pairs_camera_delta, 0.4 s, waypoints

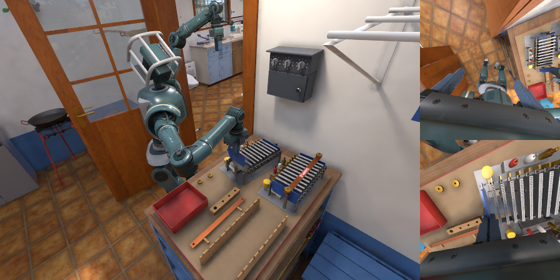R 127 63 955, 9 82 57, 82 -38 42, 2. L 50 -515 1144, 9 82 57, 14 55 -82, 110. Base. Camera 1683, -9 -82 -57

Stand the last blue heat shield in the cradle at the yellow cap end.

R: position x=+5 y=+42 z=+28 rotation rx=+0.1 ry=-0.1 rz=+0.0 grip=-2 | L: position x=+0 y=+0 z=+0 | base forward=+0 left=+0 turn_left=+0.0
